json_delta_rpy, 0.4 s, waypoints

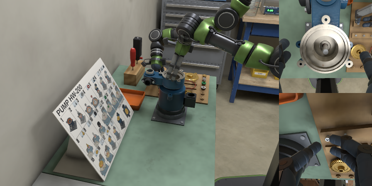R 527 -325 55, -16 22 -96, -42 -90 -14, 14, tips 0 -16 145, 12 15 146, -12 15 147. L 501 -165 218, 21 -10 -97, -40 -92 1, 122, tips 0 70 146, 12 -69 147, -12 -69 147. Base. Camera 756 869 740, -9 -85 -52, -100 9 2

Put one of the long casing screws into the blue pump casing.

{"right": {"position": {"x": 0.5, "y": -0.2, "z": -25.1}, "rotation": {"roll": -0.1, "pitch": -0.2, "yaw": 0.2}, "grip": 0.00, "thumb": {"thumb_x": 0.0, "thumb_y": 7.7, "thumb_z": 0.0}, "index": {"index_x": 0.0, "index_y": -7.7, "index_z": 0.1}, "middle": {"middle_x": 0.0, "middle_y": -7.7, "middle_z": 0.1}}, "left": {"position": {"x": -0.6, "y": -0.1, "z": 0.8}, "rotation": {"roll": -0.1, "pitch": 0.4, "yaw": -0.1}, "thumb": {"thumb_x": 0.0, "thumb_y": -0.1, "thumb_z": -0.9}, "index": {"index_x": 0.0, "index_y": -0.5, "index_z": 0.2}, "middle": {"middle_x": 0.0, "middle_y": -0.5, "middle_z": 0.2}}, "base": {"forward": -0.4, "left": -0.2, "turn_left": 0.0}}
